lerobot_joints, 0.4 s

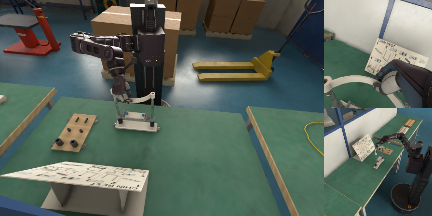R joints 117 52 -103 100 -99 63 -103, 573 -169 279, 9 38 -92, 95 -30 -3, 0, tips 12 35 103, 17 47 105, 3 47 105, -8 34 55, -18 33 50. Torso joints 546. Base. Camera 1063 -144 741, -66 17 -73, 19 98 6
{"j1.pos": 116.6, "j2.pos": 51.5, "j3.pos": -102.6, "j4.pos": 99.5, "j5.pos": -98.5, "j6.pos": 63.1, "j7.pos": -102.7, "grip.pos": 0, "thumb_x.pos": 11.7, "thumb_y.pos": 34.8, "thumb_z.pos": 103.2, "index_x.pos": 16.9, "index_y.pos": 46.6, "index_z.pos": 104.5, "middle_x.pos": 3.4, "middle_y.pos": 47.0, "middle_z.pos": 104.6, "ring_x.pos": -8.1, "ring_y.pos": 33.7, "ring_z.pos": 55.5, "little_x.pos": -17.5, "little_y.pos": 33.1, "little_z.pos": 49.6, "t1.pos": 545.9, "forward.pos": 0.0, "left.pos": 0.0, "turn_left.pos": 0.0}

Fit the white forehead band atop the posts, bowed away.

{"j1.pos": 115.0, "j2.pos": 52.9, "j3.pos": -103.5, "j4.pos": 103.3, "j5.pos": -104.3, "j6.pos": 60.6, "j7.pos": -98.9, "grip.pos": 0, "thumb_x.pos": 11.2, "thumb_y.pos": 39.6, "thumb_z.pos": 101.7, "index_x.pos": 17.3, "index_y.pos": 41.7, "index_z.pos": 103.4, "middle_x.pos": 3.7, "middle_y.pos": 42.7, "middle_z.pos": 102.6, "ring_x.pos": -8.1, "ring_y.pos": 33.7, "ring_z.pos": 55.6, "little_x.pos": -17.3, "little_y.pos": 33.1, "little_z.pos": 49.6, "t1.pos": 545.9, "forward.pos": 0.1, "left.pos": 0.1, "turn_left.pos": 0.0}
